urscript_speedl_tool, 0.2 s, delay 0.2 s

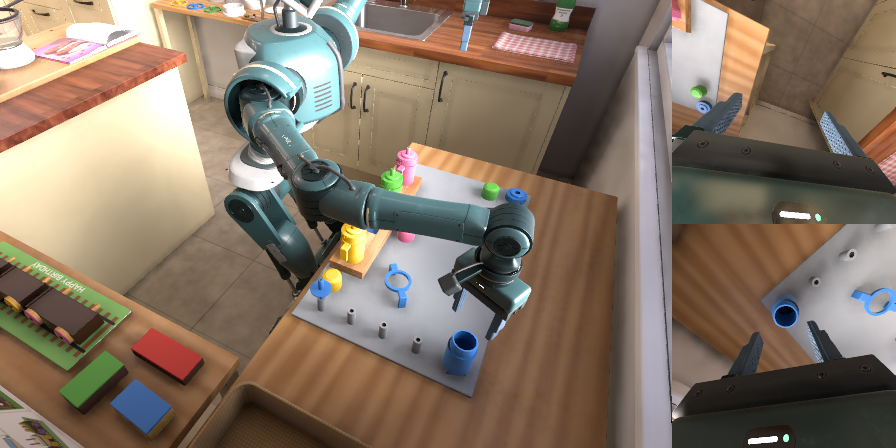R 244 608 422, 0 100 0, -60 0 80, 63. L 402 450 1331, 0 100 0, 31 0 95, 110. Base. Camera 791, 0 68 74, 100 0 0

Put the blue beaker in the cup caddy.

speedl(in_tool([0.000, 0.001, 0.029, 0.00, 0.00, 0.00]), a=5) # right
rq_move(110) # right
speedl(in_tool([0.000, 0.000, 0.000, 0.00, 0.00, 0.00]), a=5) # left
rq_move(0) # left
set_base([0.000, 0.000, 0.00])
